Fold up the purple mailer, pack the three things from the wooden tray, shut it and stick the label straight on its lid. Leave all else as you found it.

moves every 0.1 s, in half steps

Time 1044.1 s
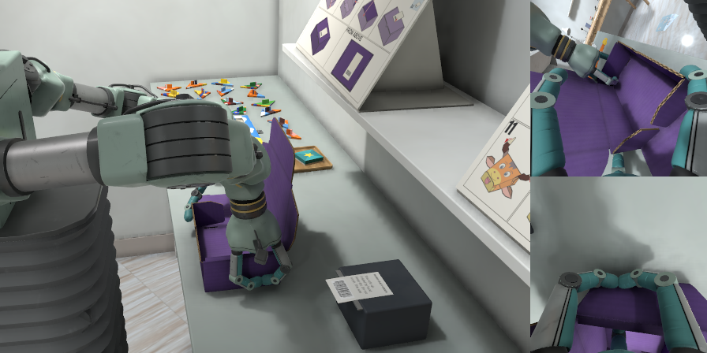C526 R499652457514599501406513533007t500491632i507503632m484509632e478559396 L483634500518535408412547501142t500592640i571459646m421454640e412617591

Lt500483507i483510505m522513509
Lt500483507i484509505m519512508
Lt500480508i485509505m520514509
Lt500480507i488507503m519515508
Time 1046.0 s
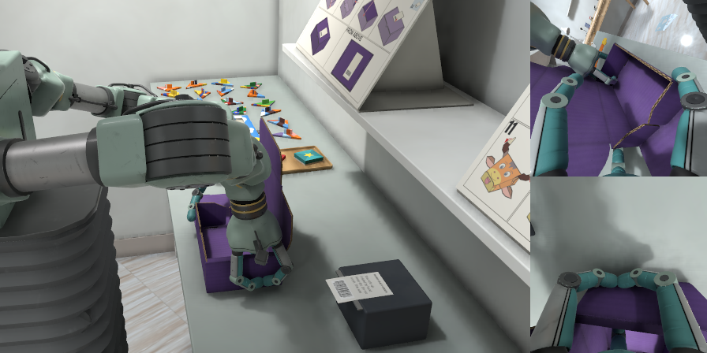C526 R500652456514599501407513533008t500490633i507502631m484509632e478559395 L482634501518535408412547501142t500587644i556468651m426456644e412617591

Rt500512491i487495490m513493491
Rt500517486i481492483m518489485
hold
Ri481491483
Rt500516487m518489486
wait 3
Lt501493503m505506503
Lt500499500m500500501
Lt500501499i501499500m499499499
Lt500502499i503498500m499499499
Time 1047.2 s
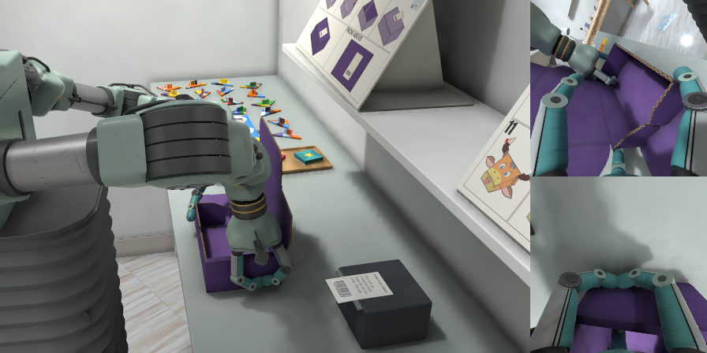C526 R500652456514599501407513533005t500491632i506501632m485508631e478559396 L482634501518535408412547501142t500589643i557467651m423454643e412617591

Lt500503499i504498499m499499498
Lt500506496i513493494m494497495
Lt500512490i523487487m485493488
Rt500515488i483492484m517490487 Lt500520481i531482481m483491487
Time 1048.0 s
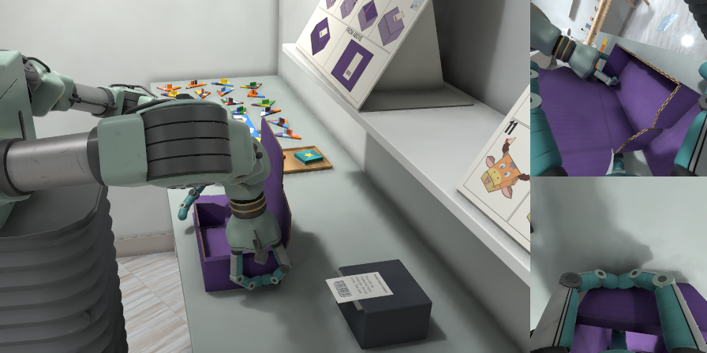C526 R499652457514599501406513533005t500492632i506502632m485509632e478559396 L482634500518534408412547501142t500608628i594446630m404444628e412618591

Lm501501500
hold
L497496504
L497494511
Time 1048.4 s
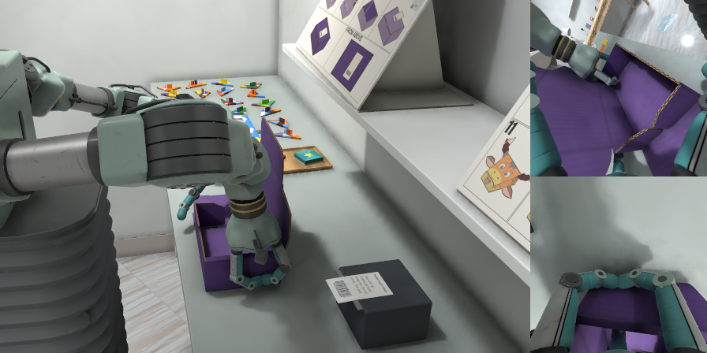C526 R499652457514599501406513533005t500492632i506502632m485509632e478559396 L482634500518534408412547501142t500609627i595445629m406446630e412618591

L494488523500498500500
L492484538
L490480550
L488478560500498500500
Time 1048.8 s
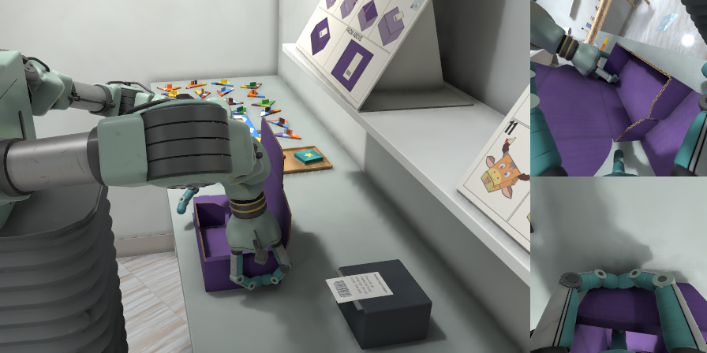C526 R499652457514599501406513533005t500492632i506502632m485509632e478559396 L482632505518534408412547500142t500609627i595445629m406446630e409616593

L485476564
L485476564
L486478556
L489482544
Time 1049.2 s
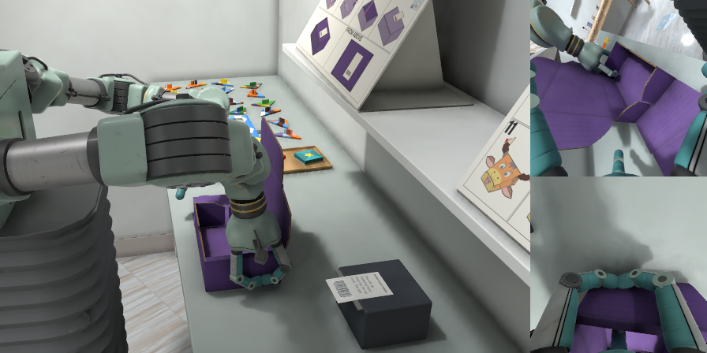C526 R499652457514599501406513533005t500492632i506502632m485509632e478559396 L480629515519534408412547499142t500609627i595445629m406446630e404612597

L492488529
hold
hold
L498496501
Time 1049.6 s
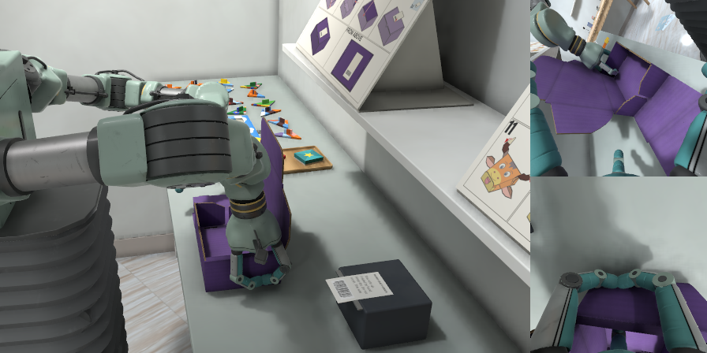C526 R499652457514599501406513533005t500492632i506502632m485509632e478559396 L479628519519534408412547499142t500609627i595445629m406446630e402610598

hold
hold
Lt500494506i497502503m502501502
Lt500466523i479510516m517510514
Lt500433529i449526527m549529527
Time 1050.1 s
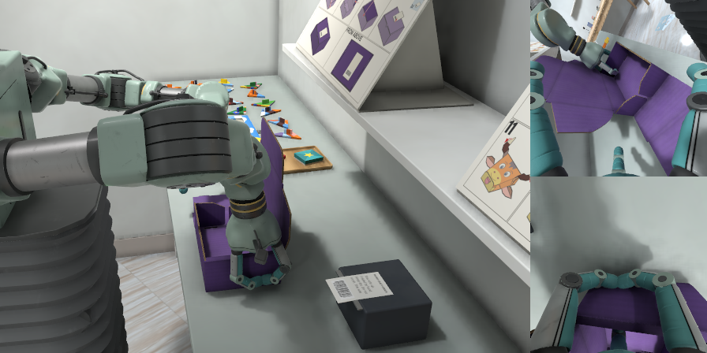C526 R499652457514599501406513533005t500492632i506502632m485509632e478559396 L479628519519534408412547499142t500590643i585450638m414451638e402610598

Lt500406517i433534524m565538524
Lt500397488i440531512m559535513
Lt500422474
Lt500460479
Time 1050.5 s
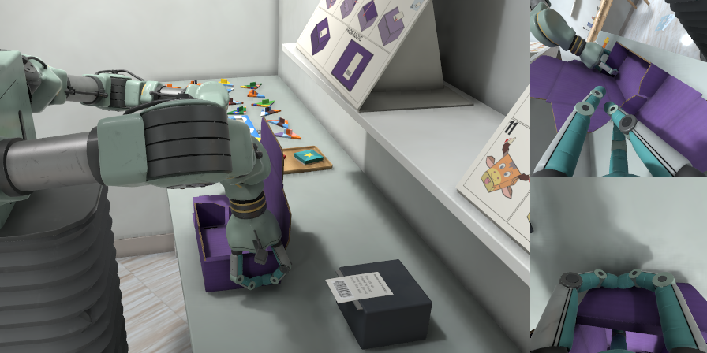C526 R499652457514599501406513533005t500492632i506502632m485509632e478559396 L479628519519534408412547499035t500476638i520483657m477488657e402610598

Rt500510492i487495488 Lt500487491i492505499m510506498
Lt500494495i494504499
L495498498504502494500
R499500498 L492496497509508482500
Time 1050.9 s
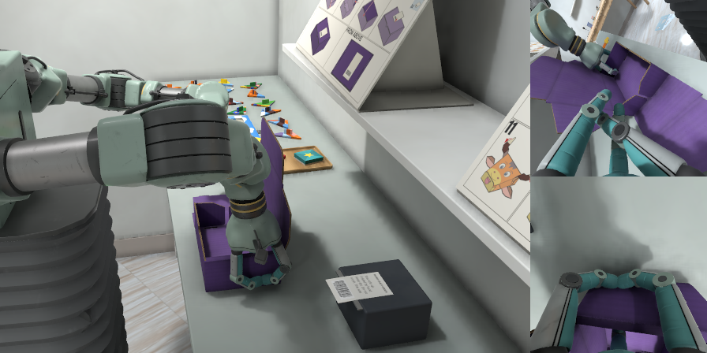C526 R499652457514599501406513533005t500492632i506502632m485509632e478559396 L479628519519535408412548500030t500467631i514487656m484492655e402610598

R497502499t500511492i487494488 L484494499518516461500
L475492499528528441500i499500500
Rt500512491i486493487m514491490 L470490498539536422500
Rt500513490i484492485m516490488 L468490494545544408500
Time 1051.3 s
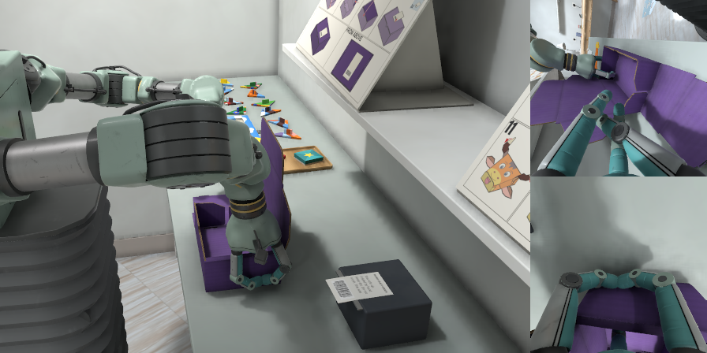C526 R499652457514599501406513533005t500492632i506502632m485509632e478559396 L475627519518542411432571520030t500467630i513488656m484492655e400608599

Rt500514488i482491483m518489486 L470488481547550402500
Rt500515488i482491482m518489485 L476486467547558399500
L483486453546562400500
L490484440546566400500
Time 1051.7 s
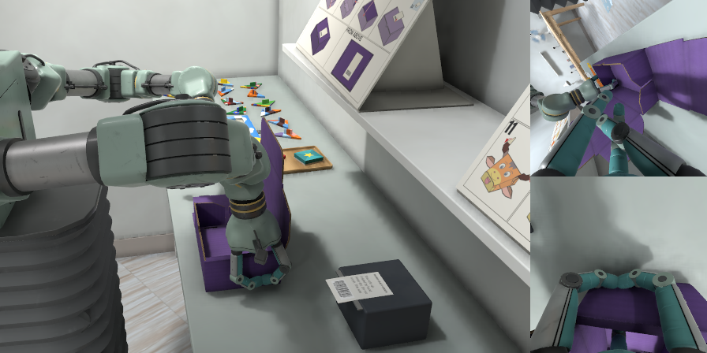C526 R499652457514599501406513533005t500492632i506502632m485509632e478560396 L472626515519554418486584552030t500467630i513488655m484492655e401605600

L493484434545568403500
L495484428545568403500
L494484427545568403500
L496484426545570403500
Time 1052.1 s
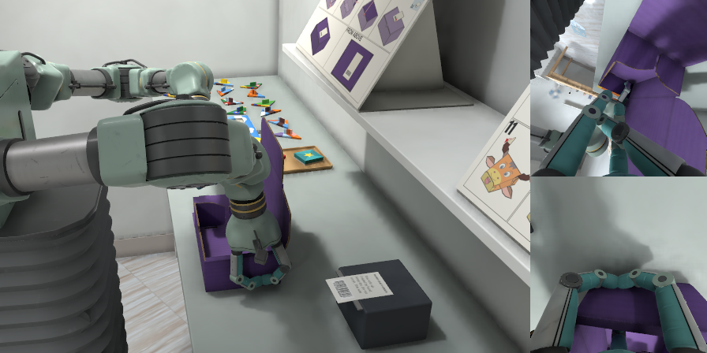C526 R499652457514599501406513533005t500492632i506502632m485509632e478560396 L472625504521563425547560564030t500467630i513488655m484492655e410604597

L497482423544572406500
L500482421543576408500
L502482416542580411500
L504482415541582414500
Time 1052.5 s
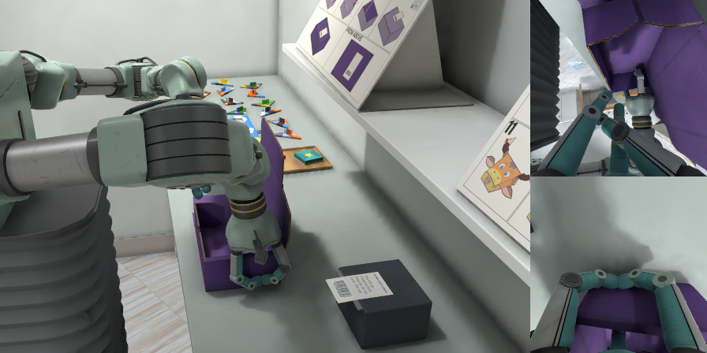C526 R499652457514599501406513533005t500492632i506502632m485509632e478560396 L472622493524569431589513544030t500467630i513488655m484492655e421601592

L505482412541582414500
L506482414541582414500
L506486410538576420500
L509494403533566432500
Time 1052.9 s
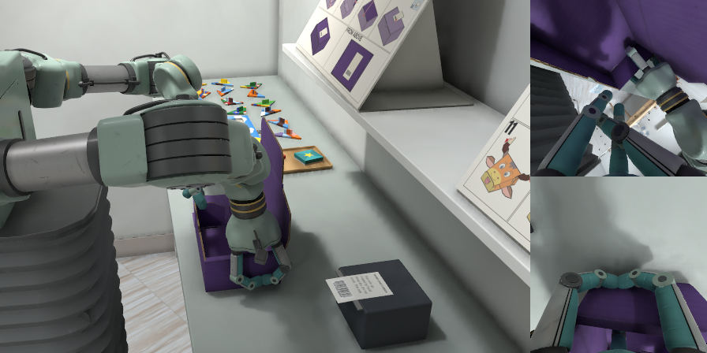C526 R499652457514599501406513533005t500492632i506502632m485509632e478559396 L473620479527572436594465501030t500467630i513488655m484492655e435596583

L513508397526550449500
L515520393517532467500e577490409
L517528397509518482500
L514532408
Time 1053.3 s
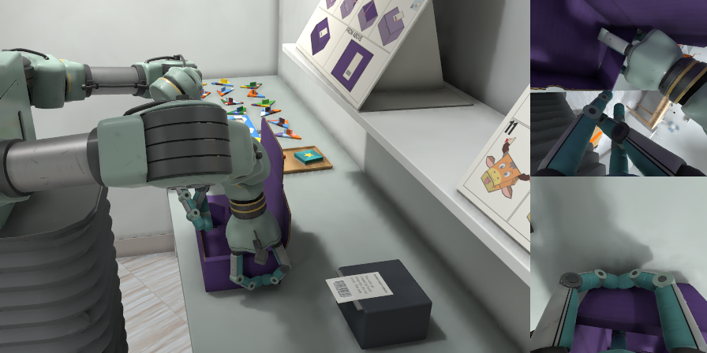C526 R499652457514599501406513533005t500492632i506502632m485509632e478560396 L476624463529573438584450480030t500467630i513488655m484492655e447593570

L512528427
L507524447
L504514469
hold
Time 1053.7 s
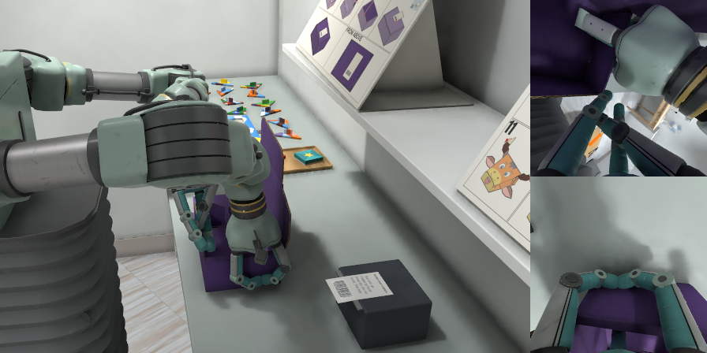C526 R499652457514599501406513533004t500492632i506502632m485509632e478560396 L478627455528573437584449479030t500467630i513488655m484492655e452596561

L499502494
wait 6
L498498501
hold
hold
L500506500
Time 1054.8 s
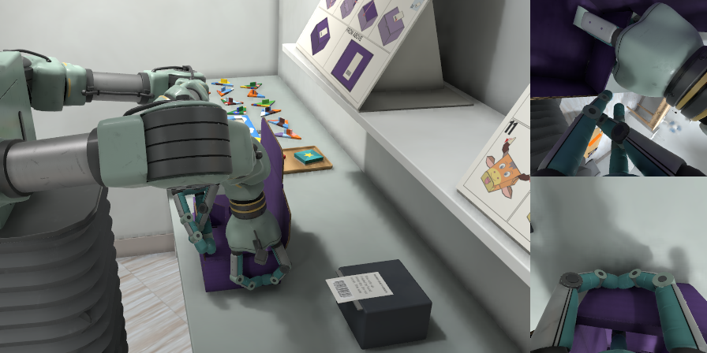C526 R499652457514599501406513533004t500492632i506502632m485509632e478560396 L478628455529572437584449480030t500467630i513488655m484492655e452596560

L501514502
L502522504
L500524504
L498524505
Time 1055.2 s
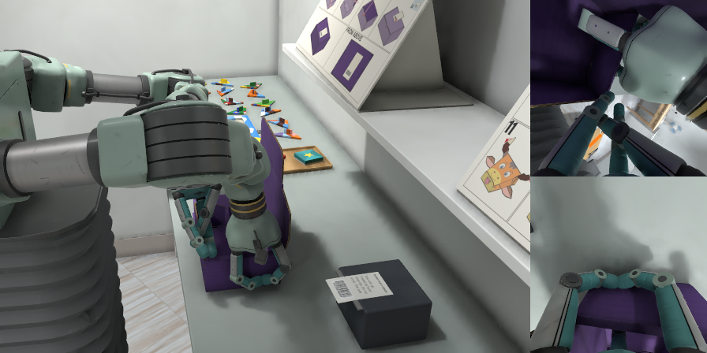C526 R499652457514599501406513533004t500492632i506502632m485509632e478560396 L478631455529572437584449480027t500467630i508490654m484492655e452598561

L497528504
L497530504i504497501
L497532504
L497532504
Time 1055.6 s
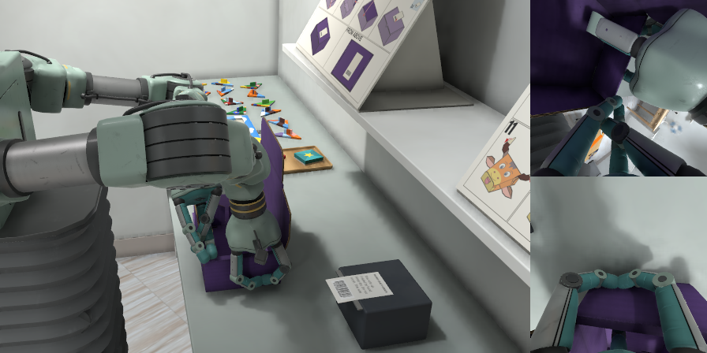C526 R499652457514599501406513533004t500492632i506502632m485509632e478560396 L478634456529572437583449480020t500467630i498498649m484492655e451601562

L497532504i512490505
L496528502i516487507
Li520483509
Li523480510m502499500
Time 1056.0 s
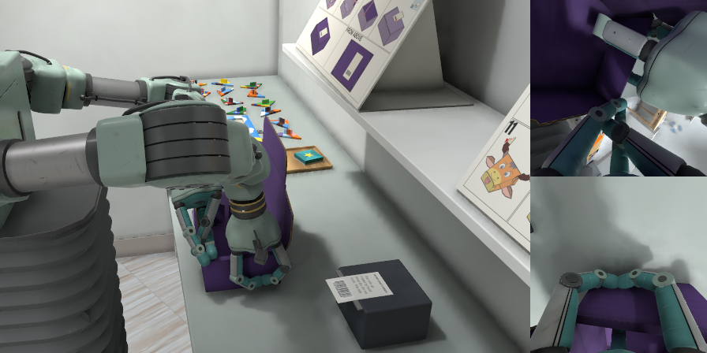C526 R499652457514599501406513533004t500492632i506502632m485509632e478560396 L478636457529571436583448480023t500466630i494503646m483494655e449603562

Li526478511
Li528475511m503498500
Li531473512
Rt500514489i483492484m517490488 Li533471512m504497500
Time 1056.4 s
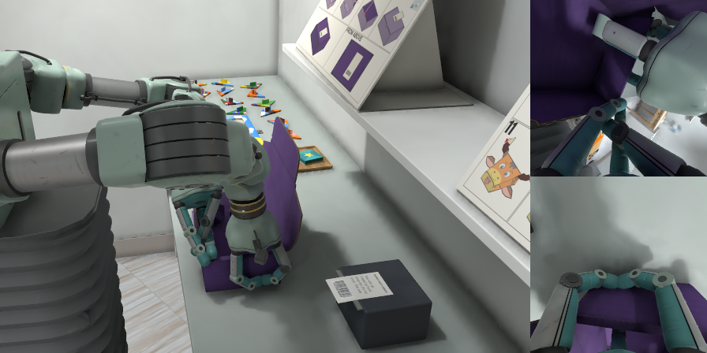C526 R499652457514599501406513533004t500492632i506502632m485509632e478560396 L478635457529571436583448480023t500466629i494502646m483493656e449603563

R498502496t500512491i485493487m515491490 Li535469511
R498504496t500510492i487494489m513493492 Li538467510m504498499
R499506498t500509493i489495490m511493492 Li540466509m506500498
R499508498t500508494i490495491m510494493 Li542464507
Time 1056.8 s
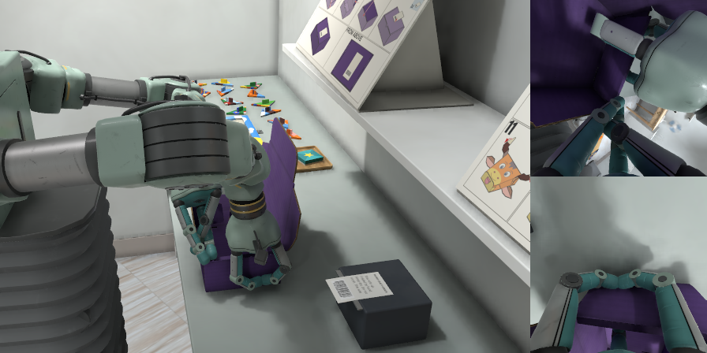C526 R499652457514599501406513533004t500493632i506502631m485509632e478560396 L478635457530571436583448480020t500466629i497500649m486492655e449603563

Rt500507495i490496492 Li544462507m501498500
R496510497i491496493m509494494 Li546461506
Rt500507496i491496494 Li548459506
Rt500506496i492496494m508495495 Lm501500500
Li548459505
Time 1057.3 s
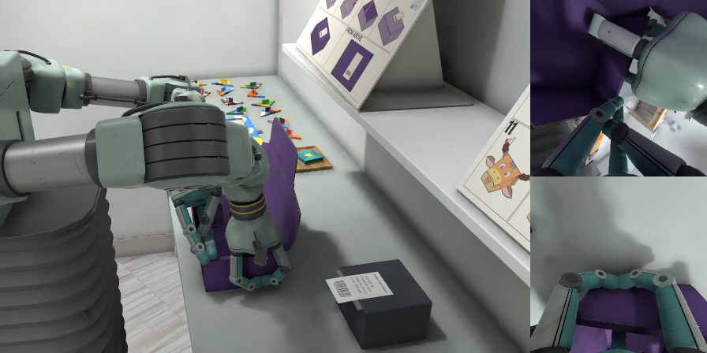C526 R499652457514599501406513533005t500493631i506502631m485509632e479560396 L478634457530571436583447480020t500466629i498498649m486491656e449603563

Li547459505m500501499
Ri492497494m508496496
R499506498 Li546459505
Lm500501500
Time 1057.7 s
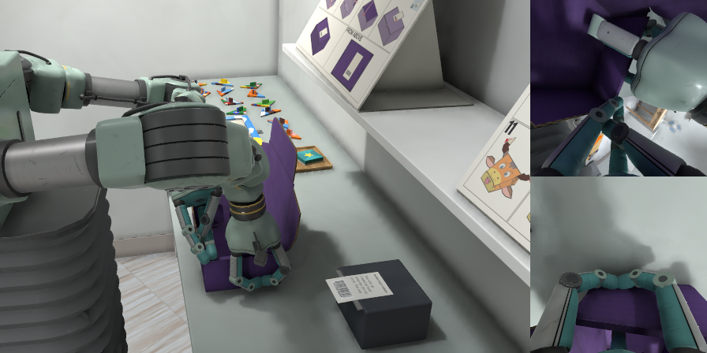C526 R499653457514599501406513533005t500493631i506502631m485509632e479560396 L478634457530571436583447480021t500466629i497498649m485491655e449603563

Lm498500501
Rt500508496i490496493m510494495 L495524498i546459505
R499504498t500512491i485492486m516491489 L495512496i546458505m500501500
R499500498t500514489i482491483m519489486 L496500493
L497486490
